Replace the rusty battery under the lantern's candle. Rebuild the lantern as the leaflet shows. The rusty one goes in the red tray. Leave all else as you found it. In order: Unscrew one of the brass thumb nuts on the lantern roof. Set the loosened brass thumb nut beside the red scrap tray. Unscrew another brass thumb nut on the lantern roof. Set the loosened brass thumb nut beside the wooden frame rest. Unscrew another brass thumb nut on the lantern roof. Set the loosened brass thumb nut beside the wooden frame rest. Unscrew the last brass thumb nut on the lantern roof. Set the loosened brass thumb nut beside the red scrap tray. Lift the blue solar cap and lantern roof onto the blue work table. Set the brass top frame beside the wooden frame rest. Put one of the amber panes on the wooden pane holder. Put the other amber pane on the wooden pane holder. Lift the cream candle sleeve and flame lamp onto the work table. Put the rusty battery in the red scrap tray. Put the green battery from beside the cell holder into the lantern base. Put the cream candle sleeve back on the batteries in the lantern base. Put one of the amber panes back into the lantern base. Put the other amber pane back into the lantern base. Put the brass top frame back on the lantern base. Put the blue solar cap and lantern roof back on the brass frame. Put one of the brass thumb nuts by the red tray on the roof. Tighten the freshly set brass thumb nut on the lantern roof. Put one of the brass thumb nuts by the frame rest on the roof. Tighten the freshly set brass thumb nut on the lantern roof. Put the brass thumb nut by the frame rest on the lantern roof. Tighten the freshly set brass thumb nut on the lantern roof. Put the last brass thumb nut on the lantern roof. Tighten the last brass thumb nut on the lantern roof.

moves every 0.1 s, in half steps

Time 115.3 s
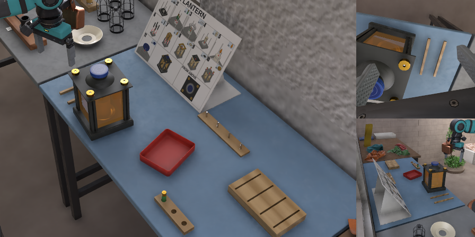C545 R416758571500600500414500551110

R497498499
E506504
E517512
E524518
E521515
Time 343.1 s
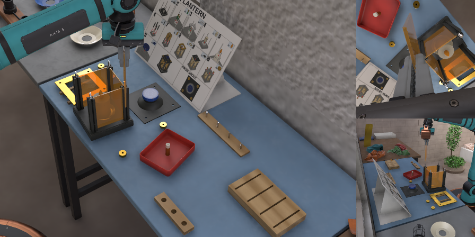C545 R468741546501600500401501490003

R378482562500456500500
R392490556500460502500
R402494550502464502500
R404498549501464502500
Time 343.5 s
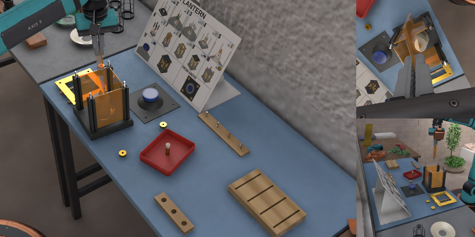C545 R450740555501600500405500468003

R404502551502462501500
R415504545500466500500
R435506535502474501500
R463504520
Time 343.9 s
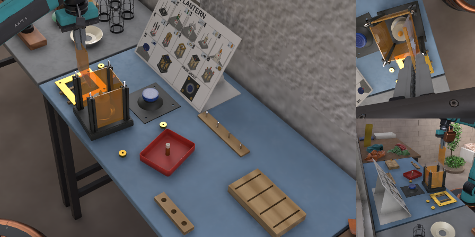C545 R437741562501600500413500451003

hold
R495498501
hold
hold
R498514499500498500500
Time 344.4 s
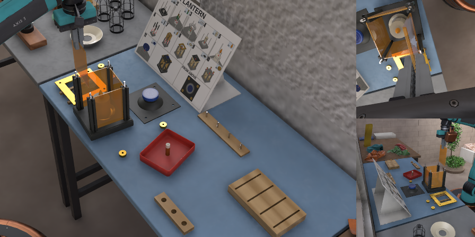C545 R436741563500600500414500450003

R499532497
R499546497
R499548497
R498540499
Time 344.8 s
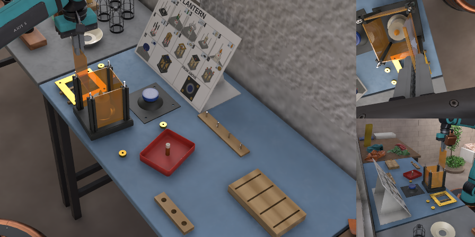C545 R436748563500600500414500449003

R498532499
R498520499
hold
hold
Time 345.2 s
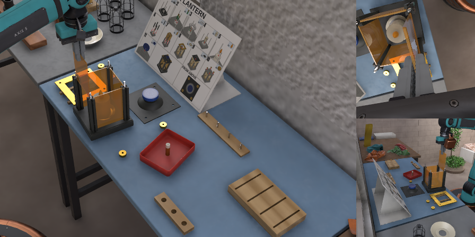C545 R436752563500600500414500449003

hold
R498512499
R498530499
R498558499
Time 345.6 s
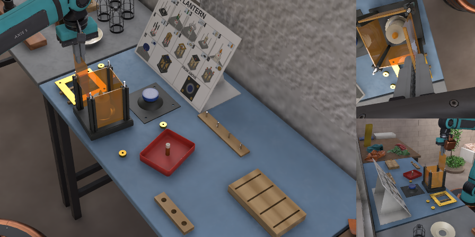C545 R436755563500600500414500449003

R498580499
R497596498
R497604498
R497602498
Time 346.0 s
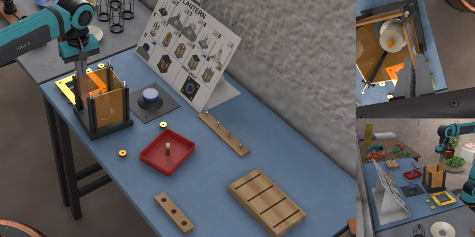C545 R436771563500600500414500449003

R498596499
R498576499
R498556499
R498530499
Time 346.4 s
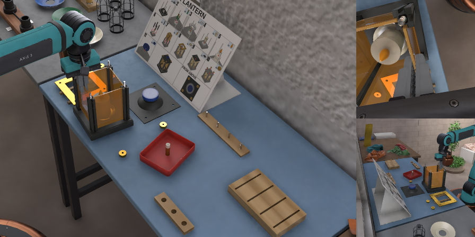C545 R436784563500600500414500449003

hold
hold
hold
R498498499500500500539
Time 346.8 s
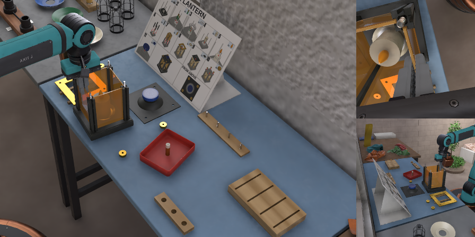C545 R436785563500600500414500449004

hold
hold
hold
R499494497
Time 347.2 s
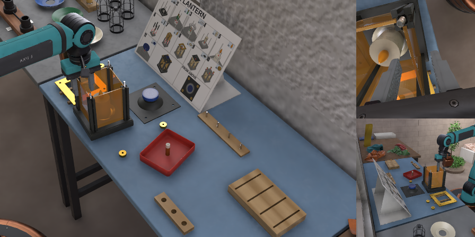C545 R436785563500600500414500449042

R499480497
R498460499
R497434501
R495416504500504500500
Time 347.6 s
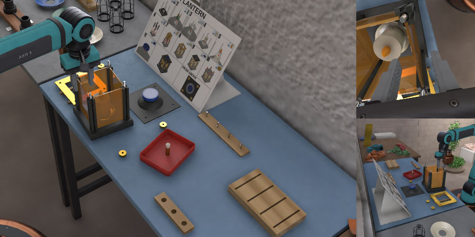C545 R436778563500600500414500449042

R492422518500514500500
R485440538500528500500
R476466567500546500500
R470486590500564500500
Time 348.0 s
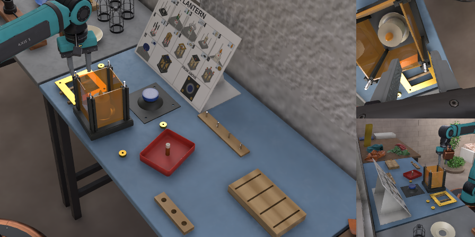C545 R433769570500600500406500465042

R463512606500576500500
R460538613500580500500
R460568612502580500500
R462592607502580500500
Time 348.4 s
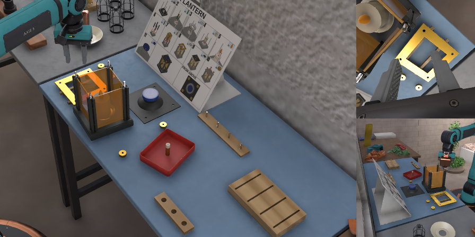C545 R428774587500600499400500504042

R464610603502578500500
R465618599502576500500
R464620597502574499500
R467620595502572499500
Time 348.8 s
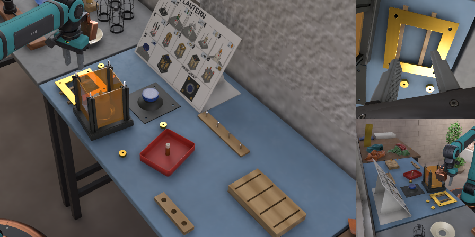C545 R422795606500600499414501551042

R470612588503568501500
R472602581503562501500
R478580562501548502500
R483558542500534500500
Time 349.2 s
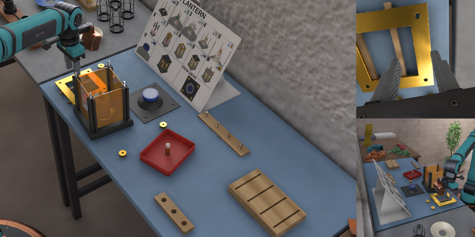C545 R417812619500600499436500577042

R491530522
R497512507501508498500
hold
hold
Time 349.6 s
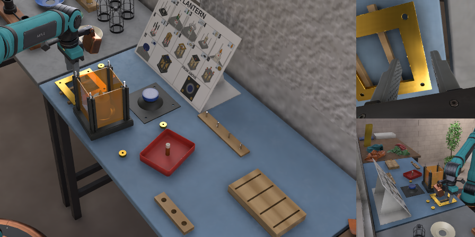C545 R417815621500600500440501580042

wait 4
R501498498
hold
hold
R501514498
R503528500
R503540500
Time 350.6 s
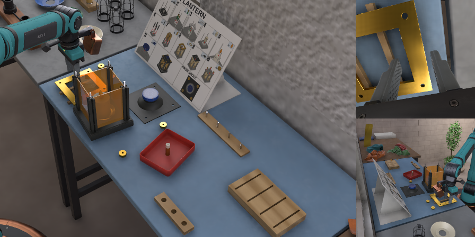C545 R417817621501600500440500580042

R501540498
R500528497
hold
hold
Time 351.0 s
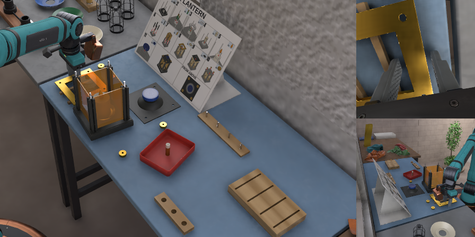C545 R417822621500600500440500580042

hold
R498498499500502500460
R498498499500502500460
R498498499500500500471
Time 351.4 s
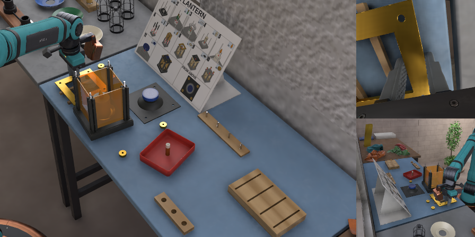C545 R417822621501600500441500581026

hold
R500494497
R500480497
R500458497
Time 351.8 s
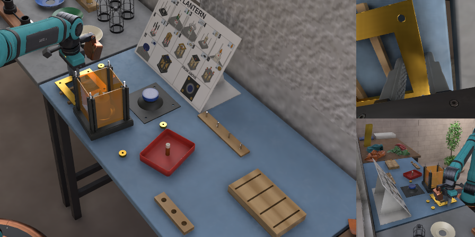C545 R417822621500600500440500580026

R501422496
R504390495
R503364492
R506348489
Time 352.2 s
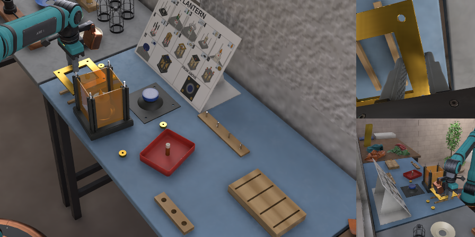C545 R417807620500600500441500580026

R507342488500502500500
R509340484
R513346475
R522358464
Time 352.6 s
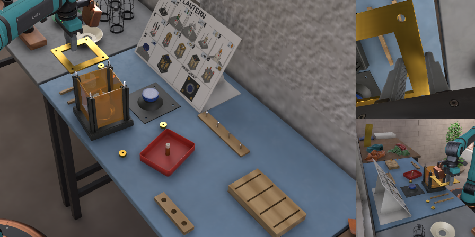C545 R419781618500600501441500581026

R534382443499502502500
R546410427499504502500
R551442416498506499500
R554468411498508499500
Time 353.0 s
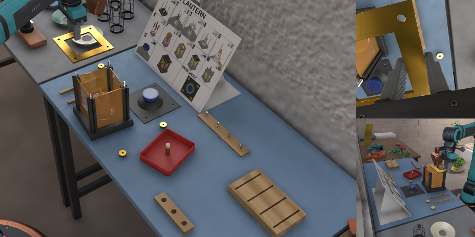C545 R425764608499600501443499582026

R559488405498508499500
R563502397498508499500
R562516399498508499500
R554530409498508499500
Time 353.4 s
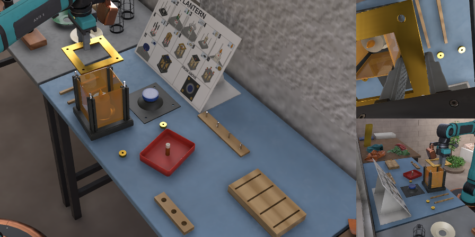C545 R436764592499600500447499585026

R540540433498508499500
R525542459
R510530480
R502514492
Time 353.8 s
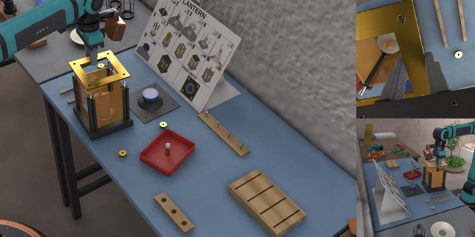C545 R441771583499600500450500586026

hold
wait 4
R497498498
hold
hold
